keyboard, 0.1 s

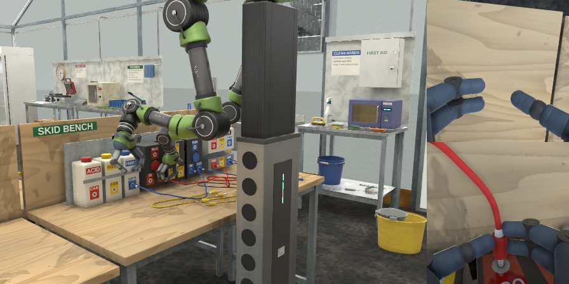R -230 500 1914, -21 97 -9, -61 -20 -77, 7, tips 0 -11 126, 12 11 131, -12 14 131. L -303 343 1439, 20 97 -17, -65 0 -76, 27, tips 0 23 130, 12 -22 131, -12 -21 131. Base. Camera 546, 0 16 99, 100 0 0

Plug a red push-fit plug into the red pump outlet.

R> a3 w3 x7
